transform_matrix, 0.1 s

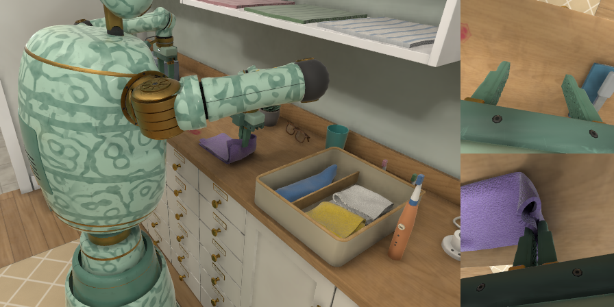R 438 -67 69, 0 9 -100, 5 -99 -9, 4. L 401 387 167, 0 -1 -100, 1 100 -1, 70. Base. Camera -200 -855 600, 52 70 -49, 81 -58 3
right matrix: 0.999 0.049 -0.003 0.438 0.049 -0.994 0.093 -0.067 0.002 -0.093 -0.996 0.069; gripper: 0.004
left matrix: -1.000 0.006 -0.003 0.401 0.006 1.000 -0.006 0.387 0.003 -0.006 -1.000 0.167; gripper: 0.070
base: 0.000 0.000 0.000

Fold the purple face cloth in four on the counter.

right matrix: 0.999 0.049 -0.004 0.438 0.049 -0.997 0.061 -0.056 -0.001 -0.062 -0.998 0.079; gripper: 0.000
left matrix: -1.000 0.006 -0.003 0.401 0.006 1.000 -0.006 0.387 0.002 -0.006 -1.000 0.167
